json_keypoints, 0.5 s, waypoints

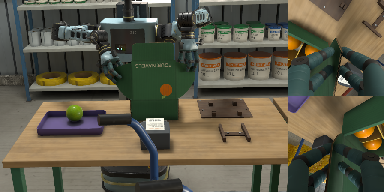R 604 32 200, 44 46 -77, -82 55 -14, 0, tips 19 -11 131, 19 5 128, -19 10 130, -19 -6 129. L 575 356 242, 18 5 -98, 75 63 17, 7, tips 19 13 132, 19 -11 131, -19 -12 132, -19 11 131. Base. Camera 2316 378 792, -92 -12 -36, -12 99 -3
{"right": {"points": [550.9, -22.7, 292.8, 612.1, 26.9, 201.7, 595.7, 38.0, 198.9], "thumb": [18.6, -10.8, 130.7], "index": [18.6, 5.3, 128.5], "middle": [-18.6, 10.4, 130.1], "ring": [-18.6, -6.3, 128.9]}, "left": {"points": [553.0, 349.3, 359.5, 585.1, 364.2, 244.1, 564.5, 347.0, 239.3], "thumb": [18.7, 12.9, 132.3], "index": [18.6, -10.5, 131.1], "middle": [-18.6, -11.9, 131.8], "ring": [-18.6, 10.8, 130.7]}, "base": [0.0, 0.0, 0.000]}

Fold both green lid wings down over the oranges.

{"right": {"points": [508.8, 11.0, 290.8, 581.5, 42.0, 199.9, 570.0, 58.3, 198.5], "thumb": [18.7, -3.3, 127.7], "index": [18.6, 0.1, 126.6], "middle": [-18.6, 0.7, 126.0], "ring": [-18.6, -0.3, 126.5]}, "left": {"points": [534.5, 329.7, 358.9, 555.7, 343.6, 241.1, 545.8, 323.4, 239.1], "thumb": [18.7, 8.4, 130.1], "index": [18.6, -10.9, 131.3], "middle": [-18.6, -8.6, 130.8], "ring": [-18.6, 10.8, 130.8]}, "base": [0.0, -0.2, 0.001]}
